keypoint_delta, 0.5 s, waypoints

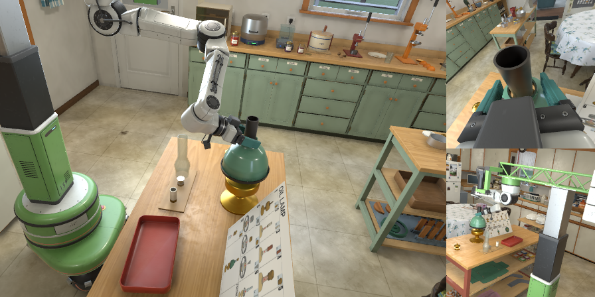R 146 532 864, 86 42 28, 31 0 -95, 80. Base. Camera 840, 5 56 83, 100 -9 0

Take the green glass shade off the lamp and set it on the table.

R500500500508500473490500526 B500500500
